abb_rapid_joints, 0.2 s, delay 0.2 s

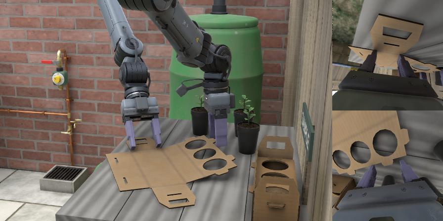R joints -10 6 -43 76 22 -66 36, 247 -86 38, 3 -11 -99, 22 97 -10, 67. L joints -2 24 -78 72 -11 -6 -8, 69 -16 21, -4 -66 -75, 100 -5 0, 58. Torso joints 764. Base. Camera -243 -1081 439, 31 91 -28, 94 -33 0
T_ROB_R: MoveAbsJ [-10.3,5.5,-42.8,75.5,22.1,-65.5,36.0], vmax, fine, tool0;
T_ROB_R: g_MoveTo 67.3;
T_ROB_L: MoveAbsJ [-2.4,24.5,-78.1,71.7,-11.2,-6.5,-7.6], vmax, fine, tool0;
T_ROB_L: g_MoveTo 57.9;
Set_torso [764.1];
Set_base [0.0,0.0,0.0];

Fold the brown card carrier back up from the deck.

T_ROB_R: MoveAbsJ [-8.5,3.3,-42.0,72.1,23.8,-69.8,37.5], vmax, fine, tool0;
T_ROB_R: g_MoveTo 83.7;
T_ROB_L: MoveAbsJ [-2.3,23.7,-78.1,69.9,-10.7,-6.7,-7.7], vmax, fine, tool0;
T_ROB_L: g_MoveTo 58.0;
Set_torso [763.2];
Set_base [0.1,0.0,0.0];
